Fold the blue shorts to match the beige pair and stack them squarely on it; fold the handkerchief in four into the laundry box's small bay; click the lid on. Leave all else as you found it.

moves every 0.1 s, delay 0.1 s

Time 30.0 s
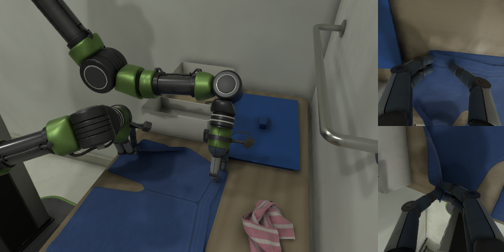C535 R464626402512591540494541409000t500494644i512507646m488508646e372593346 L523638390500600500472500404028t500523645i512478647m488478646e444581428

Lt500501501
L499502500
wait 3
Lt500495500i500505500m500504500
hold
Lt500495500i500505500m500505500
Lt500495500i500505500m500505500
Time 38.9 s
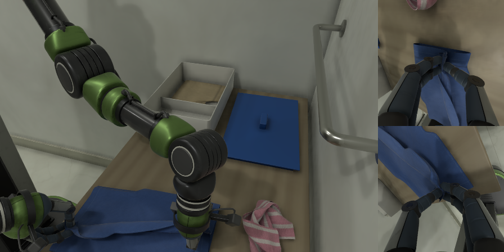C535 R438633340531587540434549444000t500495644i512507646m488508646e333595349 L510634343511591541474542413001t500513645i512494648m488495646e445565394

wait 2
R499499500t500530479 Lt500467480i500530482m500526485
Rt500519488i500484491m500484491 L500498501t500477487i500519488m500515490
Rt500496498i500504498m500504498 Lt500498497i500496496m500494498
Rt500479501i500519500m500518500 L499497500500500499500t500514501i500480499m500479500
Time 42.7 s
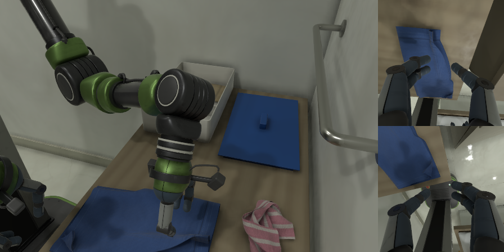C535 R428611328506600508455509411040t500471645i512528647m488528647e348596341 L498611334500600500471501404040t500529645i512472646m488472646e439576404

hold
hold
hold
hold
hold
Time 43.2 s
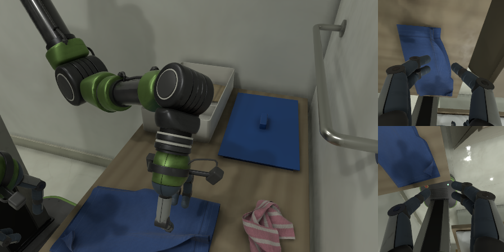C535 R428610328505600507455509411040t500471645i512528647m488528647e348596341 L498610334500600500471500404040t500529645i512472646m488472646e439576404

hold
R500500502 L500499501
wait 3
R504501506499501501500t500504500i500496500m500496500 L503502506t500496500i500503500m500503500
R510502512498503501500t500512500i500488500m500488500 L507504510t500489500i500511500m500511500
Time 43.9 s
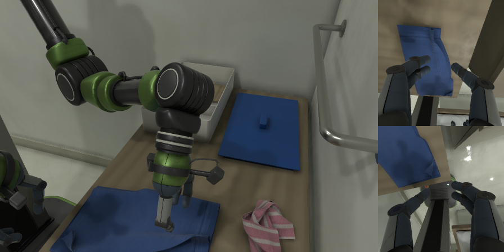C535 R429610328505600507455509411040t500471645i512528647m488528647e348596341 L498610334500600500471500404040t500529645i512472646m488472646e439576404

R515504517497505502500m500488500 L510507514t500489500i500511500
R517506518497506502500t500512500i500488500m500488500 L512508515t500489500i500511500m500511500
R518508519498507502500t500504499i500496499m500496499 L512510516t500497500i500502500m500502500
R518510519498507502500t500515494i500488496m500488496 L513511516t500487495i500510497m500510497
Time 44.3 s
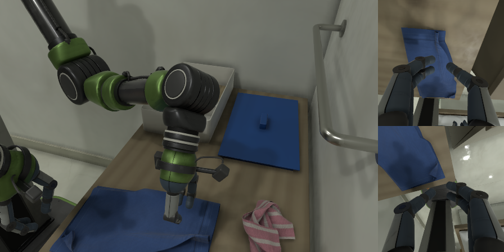C535 R434612334503600504450505413015t500484645i512516647m488515647e350596340 L502613338500600500471500404016t500517645i512483646m488483646e440577407

R518511519497507502500t500503499i500497499m500497499 L514513516t500497500i500504500m500504500
R517513518497507502500t500513494i500489496m500489496 L514514516m500503501
R517515517497508502500t500496503i500502502m500503502 L515516517t500499500i500501500m500501500
R517517516498509502500t500503499i500497499m500497499 L515518517t500484493i500512495m500512495
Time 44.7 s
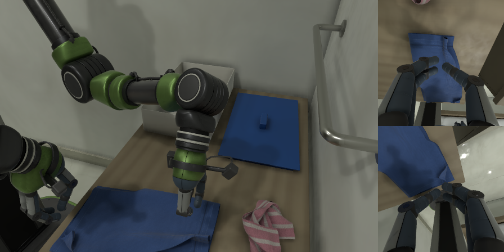C535 R440616340500600500443500418000t500494641i512507644m488507644e352596340 L507617344500600500471500404008t500512645i512488646m488487646e442577409

R517519516498510502500t500492504i500505503m500505503 L516520517t500497499i500503499m500503499
R516521514497510502500t500495503 L515522516t500492497i500507498m500507498
R513523511497510501500 L512522513t500510504i500495503m500495503
R509524508498509501500t500498501 L509522509
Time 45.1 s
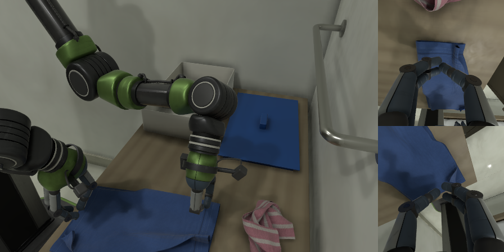C535 R446623345497600497433496426006t500488645i512511646m488511646e355596340 L512625350500600500471500404000t500504642i512494644m488494644e444576412

R504524505499507501500 L505521505
R501524503499504501500 L503521503i500497501
R500523502499503500500 L501520502t500501501
R500521501499502500500 L501518501
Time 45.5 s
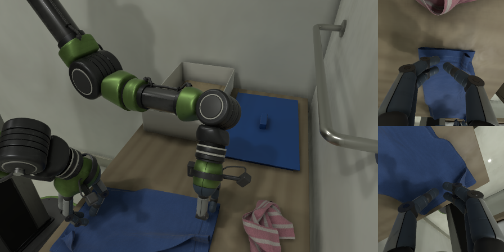C535 R448632347495600496428493431008t500487645i512512647m488511647e354596341 L514633352500600500471500404007t500513645i512489646m488489646e445576412

R500514501 L500511501m500499500
hold
hold
hold
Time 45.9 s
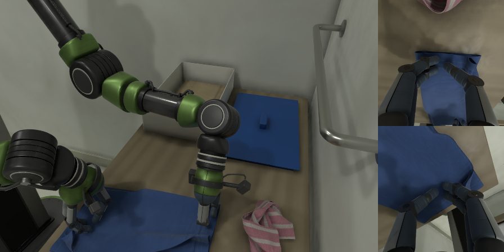C535 R448637347495600495427493432008t500487645i512512647m488511647e353596341 L515637352500600500471500404008t500513646i512488646m488488646e445576412

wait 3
R499500500 L499500500
R499501500 L499501500
L499502500
L499502501
L499502501
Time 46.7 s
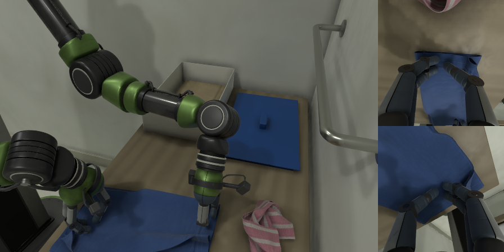C535 R448637347495600495427493432008t500487645i512512647m488511647e353596341 L515637352500600500471500404008t500513646i512488647m488488646e445576412

R499500500 L499502501
R499501500
L499501500
hold
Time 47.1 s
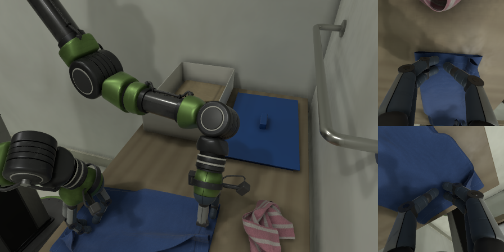C535 R448637347495600495427493432008t500487645i512512647m488511647e353596341 L514638352500600500471500404008t500513646i512488646m488488646e445576412

Lm500499501
hold
R499501500
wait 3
Rt500491500i500509500m500509500 L499501500t500510499i500491500m500490500
R498500499500501500500t500480500i500517500m500517500 L498501499t500521499i500480500m500479500
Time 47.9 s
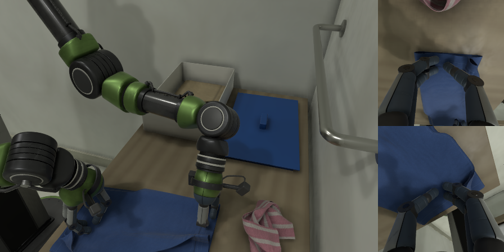C535 R448638347495600495427493432008t500487645i512512647m488512647e352596341 L515638352500600500471500404008t500513645i512488646m488488647e445576412

R497500498t500469499i500524500m500524500 L498501497t500533499i500468499m500467499
R496500498t500461497i500527500m500528500 L498500496t500542497i500460497m500458497
R496501497t500456494i500528500m500529500 L498500496t500547494i500455494m500452494
R496501497t500462493i500522500m500522500 L498500496t500538493i500476498m500472497
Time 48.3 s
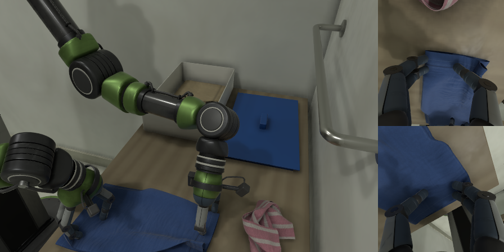C535 R447638346495600495426493433067t500453644i512538647m488538647e351596341 L514638351500600500471500404077t500548644i512454645m488454645e445576411

R497500498t500473493 L498500496t500525494i500495501m500495501
R496499498t500487496 L498500496t500503501i500507503m500508503
R496500498t500508504 L498500496t500486506i500508503m500510503
R496501498501500499500t500517507 L498501496t500482507m500506502
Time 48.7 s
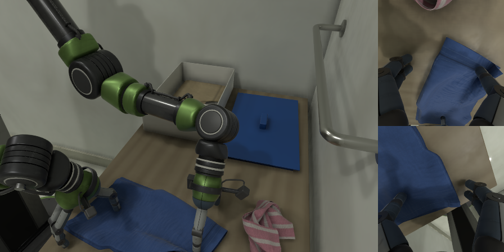C535 R446638345495600495426493433115t500423638i512555647m488555647e350596341 L514638349500600500471500404117t500574639i512441645m488440645e445575411

R496501498t500519507 L498501496t500485505
R496501497t500515504 L498502497t500489503
R496501497t500511502 L498502497t500491502
R496502497t500509502 L498502497t500492501
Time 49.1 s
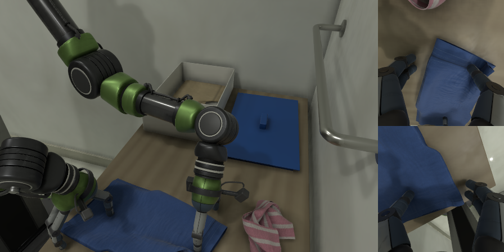C535 R445638344496600497426495433098t500440645i512555647m488555647e349596341 L513638348500600499471499404098t500559645i512445647m488444646e445575410

R496501497t500508501 L498502497t500493501
R495501497 L498502498t500494501
R495501497 L498501498
R495502497500500500500t500503501 L498501498
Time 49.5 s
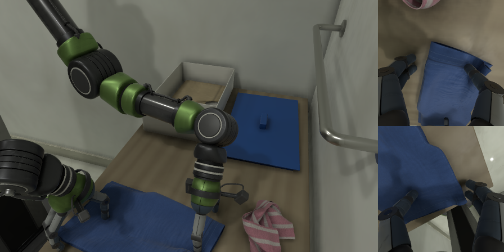C535 R444638343497600497426495433092t500446646i512555647m488555647e348596341 L513638346500600499471499404093t500555646i512445647m488444647e445574409

R496501497 L497502497
R496501497t500502501 L497502497t500499500
R496501497t500502500 L497501497t500501500
R495501497t500501500 L498501497t500503500
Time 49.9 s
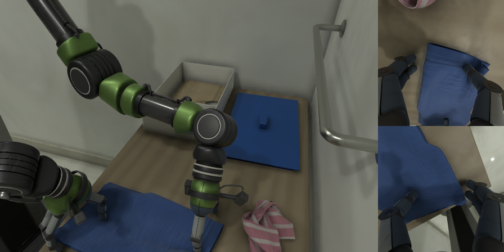C535 R443638343497600497426496433093t500446646i512555647m488555647e347596341 L513638345500600499472499404090t500551646i512445647m488444647e445574409

R495501497 L498502496t500504500
R495501497t500501500 L497502496t500505500
R495501497500500500500t500501500 L497501496t500505499
R495501497t500501500 L497501497t500505499
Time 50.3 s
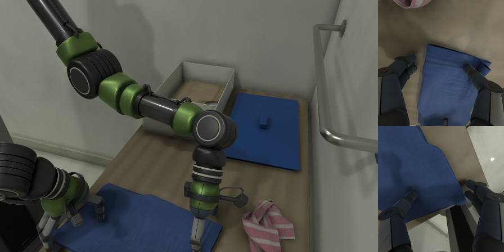C535 R442638342497600497426496433094t500444646i512555647m488555647e345596341 L512638344500600499472499404092t500554646i512445647m488444647e445574408

R496501497t500501500 L498501496
R496501497t500501500 L498501496t500503500
R496501497 L498501496
R496501497500500500500 L498501497t500502500
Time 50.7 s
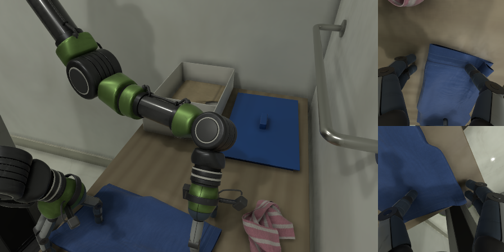C535 R441638340498600498426497433095t500443645i512555647m488555647e344596341 L512638342500600500471500404096t500557645i512445647m488444647e445573407

R496501498 L498501497
hold
hold
Lt500501500
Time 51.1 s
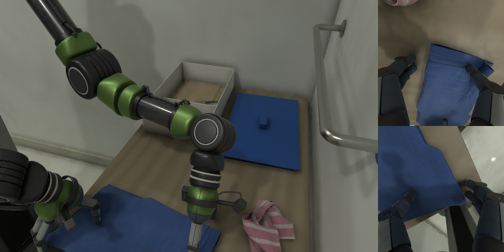C535 R440638340498600498426497433095t500443645i512555647m488555647e343596342 L511638341500600499471499404096t500558645i512445647m488444647e445573407

hold
Rt500503501
hold
Lt500501500
L499497500500500500500t500500499
L500494500t500499500
L500490499501499500500
L500488498
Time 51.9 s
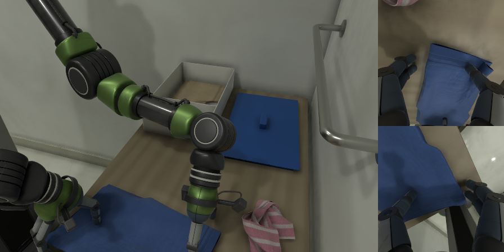C535 R440638340498600498426497433095t500443646i512555647m488555647e343596342 L511637341500600499471499404095t500557645i512445647m488444647e445573407

L499487497
Rt500503500 L498488496
L498490493
Rt500503500 L497491489
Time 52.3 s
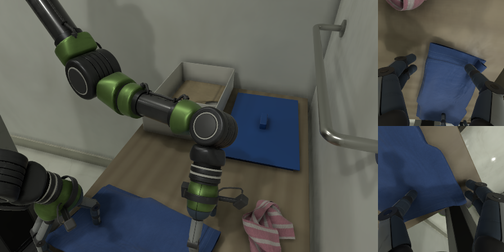C535 R440638340498600498426497433094t500444645i512555647m488555647e343596342 L511633340500600500472500404095t500557645i512445647m488444647e445573406

L497494487
L496497487
L496501488
L495505490
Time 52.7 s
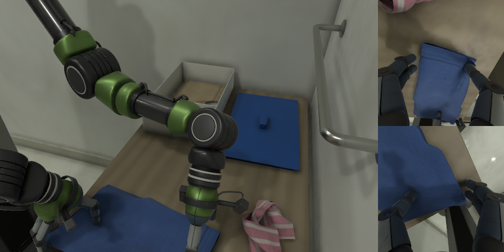C535 R440638340498600498426497433094t500444645i512555647m488555647e343596342 L510632335500600500472500404095t500557645i512445647m488444647e446571403

L495508491
L495510494
L496510496
Rt500501501 L497511497
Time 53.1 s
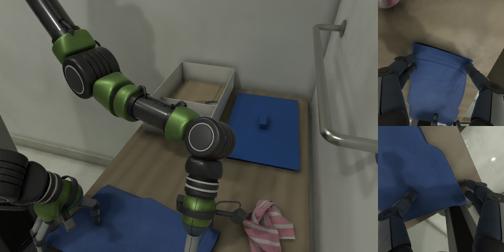C535 R440638340498600498426497433094t500444645i512555647m488555647e343596342 L509635332500600500472500404095t500557645i512445647m488444647e446570401

L498509498
hold
hold
Rt500501500
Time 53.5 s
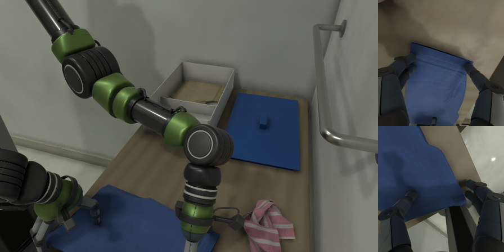C535 R440638340498600498426497433094t500444646i512555647m488555647e343596342 L509637332500600500472500404095t500557645i512444647m488444646e446569401

hold
hold
Lm500501500
Rt500501500
L499501501
hold
Li500501500
hold
L500501500
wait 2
Li500502500
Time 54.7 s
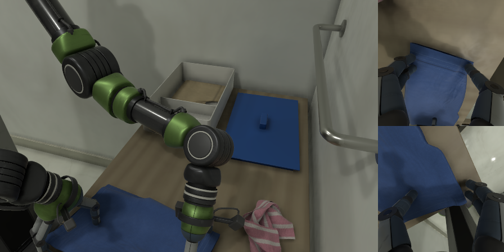C535 R440638340498600498426497433095t500444646i512555647m488555647e343596342 L509638332500600501472500404095t500557645i512444646m488444647e446569401

hold
Lm500502501
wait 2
R499490500500500500500t500509500i500493500m500493500 L499491501t500491500i500510500m500509500
R500479500t500512500i500489500m500489500 L499481501t500488500i500513500m500511500
R500470500501499499500t500512500i500489500m500489500 L498472501499500499500t500488500i500513500m500511499
R500468500501497498500t500512500i500489500m500489500 L498468502499498499500t500488500i500513500m500511500
